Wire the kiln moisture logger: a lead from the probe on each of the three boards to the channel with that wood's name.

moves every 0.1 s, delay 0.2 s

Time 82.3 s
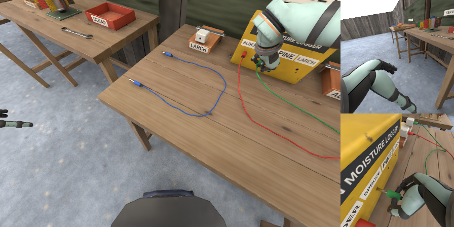C559 R586577353505580560574538444006t515524590i516547591m506538552e604520279 L390577293519581555593503463081t513510603i518411604m503411605e369526196

Ri500496498m500500501
hold
hold
R501498500t501506498i502492496m500499501
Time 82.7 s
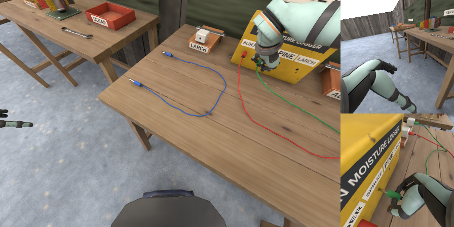C559 R586577353505580560574538444006t515524590i516547591m506538552e604520279 L390577293519581555593503463081t513510603i518411604m503411605e369526196

R502498501t502511495i503488492
R502499502i502487492
R503499503t501513494i502485492
R505498505t502515492i504483490m500501499
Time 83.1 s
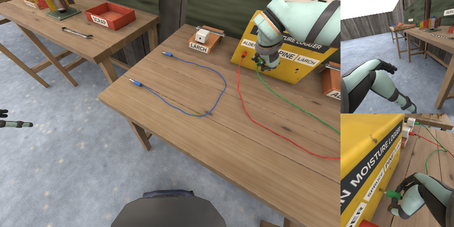C559 R587577354505580560574538444004t515525590i516547591m506537554e604520280 L390577293519581555593503463081t513510603i518411604m503411605e369526196

R506499506t503517491i504480487
R507500508t504520488i505478483
R507499509t504523485i506477480
R507498509t505525483i506475478
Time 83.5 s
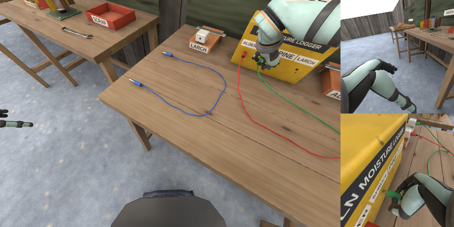C559 R588577356505580560574538444004t514526590i515547592m506538553e604520281 L390577293519581555593503463081t513510603i518411604m503411605e369527196

R507499510t506526481i507474475
R507500509
R505500506
R504499504
